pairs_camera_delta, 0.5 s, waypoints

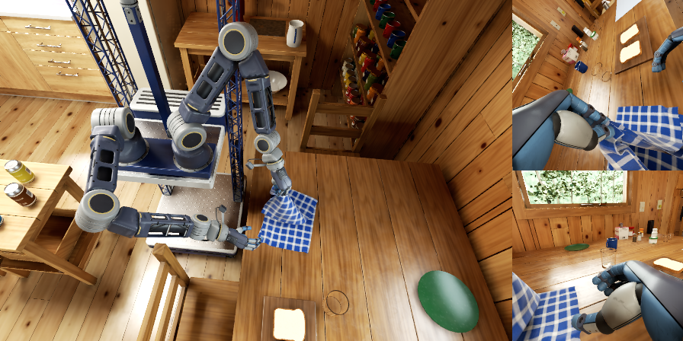R -8 245 1023, 67 -2 74, 63 56 -55, 50, tips 13 8 104, 18 70 106, 4 71 106, -10 71 102. L 87 86 1008, -2 59 81, -58 -66 47, 0, tips 16 -31 104, 18 -44 106, 4 -42 106, -10 -39 103. Camera 1116, 2 -59 -81

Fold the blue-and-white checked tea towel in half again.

R: position x=+11 y=-28 z=+25 rotation rx=+9.6 ry=+7.8 rz=+2.4 grip=+1 thumb thumb_x=+0 thumb_y=+0 thumb_z=+0 index index_x=+0 index_y=+0 index_z=+0 middle middle_x=+0 middle_y=+0 middle_z=+0 ring ring_x=+0 ring_y=+0 ring_z=+0 | L: position x=-18 y=-27 z=-5 rotation rx=+0.2 ry=+2.5 rz=+3.7 thumb thumb_x=+3 thumb_y=-39 thumb_z=-26 index index_x=-4 index_y=+28 index_z=-17 middle middle_x=+0 middle_y=+13 middle_z=-9 ring ring_x=+0 ring_y=-1 ring_z=+0
